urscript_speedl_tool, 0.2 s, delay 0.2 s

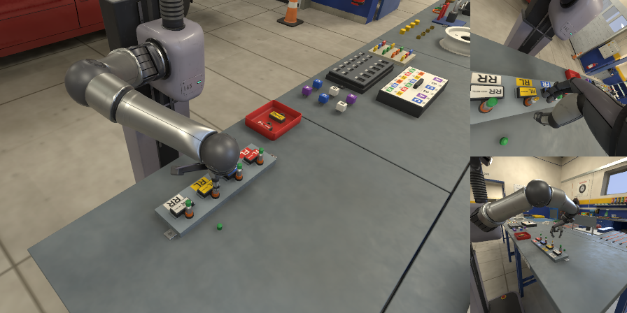R -19 568 532, 0 100 0, 2 0 100, 29, tips 12 19 104, 20 61 105, 5 60 105, -8 34 55. Base. Camera 1524, 3 68 74, 100 -4 0

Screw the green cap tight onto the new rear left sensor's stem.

speedl(in_tool([0.030, -0.083, 0.033, -0.02, -0.03, -1.91]), a=5)
rq_move(163)
set_thumb([0.000, 0.000, 0.000])
set_index([0.000, 0.000, 0.000])
set_middle([0.000, 0.000, 0.000])
set_ring([0.000, 0.000, 0.000])
set_base([0.000, 0.000, 0.00])
